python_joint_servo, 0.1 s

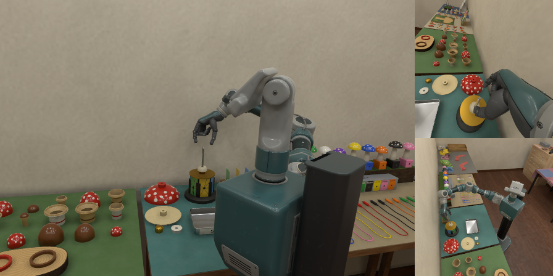R joints 112 61 -100 66 129 -76 -18, 592 -322 256, -18 32 -93, 87 50 0, 34, tips 15 13 124, 15 81 125, 6 43 75, -10 40 66, -21 39 59. Torso joints 593. Base. Camera -314 581 653, 67 -68 -29, -70 -71 5
arm.servo_j([1.961, 1.065, -1.745, 1.158, 2.243, -1.323, -0.313])
arm.gripper.move(0.034)
arm.move_thumb(0.015, 0.013, 0.124)
arm.move_index(0.015, 0.081, 0.125)
arm.move_middle(0.006, 0.043, 0.075)
arm.move_ring(-0.010, 0.040, 0.066)
arm.move_little(-0.021, 0.039, 0.059)
torso.move(0.593)
base.move(0.000, 0.000, 0.000)

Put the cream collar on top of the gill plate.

arm.servo_j([1.951, 1.070, -1.746, 1.168, 2.239, -1.310, -0.314])
arm.gripper.move(0.035)
